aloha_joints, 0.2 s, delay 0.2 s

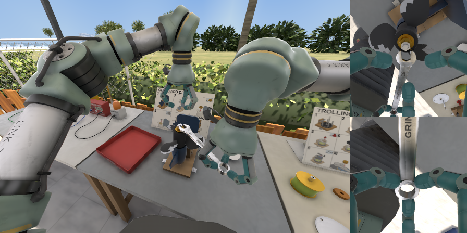R joints 120 30 -83 125 -93 112 -32, 318 -96 262, -1 1 -100, 4 -100 -1, 25, tips 0 -20 132, 15 8 132, -22 12 131. L joints 121 9 -90 66 -113 135 -6, 512 27 339, -1 0 -100, 96 -28 -1, 45, tips 0 31 132, 27 -15 133, -27 -16 133. Torso joints 257. Base. Camera 116 8 536, 85 9 -52, 10 -100 0
[2.107, 0.158, -1.575, 1.152, -1.981, 2.349, -0.097, 0.32, 0.000, 0.031, 0.132, 0.027, -0.015, 0.133, -0.027, -0.016, 0.133, 2.092, 0.530, -1.443, 2.185, -1.618, 1.962, -0.551, 0.18, 0.000, -0.020, 0.132, 0.015, 0.008, 0.132, -0.022, 0.012, 0.131, 0.257, 0.000, 0.000, 0.000]

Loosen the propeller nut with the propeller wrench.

[2.107, 0.157, -1.575, 1.151, -1.981, 2.348, -0.098, 0.32, 0.000, 0.031, 0.133, 0.026, -0.015, 0.133, -0.027, -0.015, 0.133, 2.090, 0.516, -1.450, 2.164, -1.630, 1.959, -0.559, 0.08, 0.000, -0.001, 0.116, -0.008, -0.009, 0.106, 0.002, 0.000, 0.117, 0.257, 0.000, 0.000, 0.000]
